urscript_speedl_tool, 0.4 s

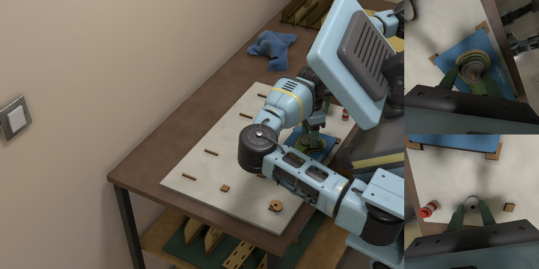R 290 1175 1514, -1 100 0, -97 0 23, 35. L 234 1155 1350, 0 100 1, 23 1 -97, 58. Base. Camera 2027, -5 64 77, 100 8 0

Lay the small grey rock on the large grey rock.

speedl(in_tool([0.014, 0.002, -0.065, 0.00, 0.00, -0.17]), a=5) # right
rq_move(255) # right
speedl(in_tool([-0.019, 0.021, -0.063, 0.00, 0.00, 0.09]), a=5) # left
rq_move(121) # left
set_base([0.000, 0.000, 0.000])
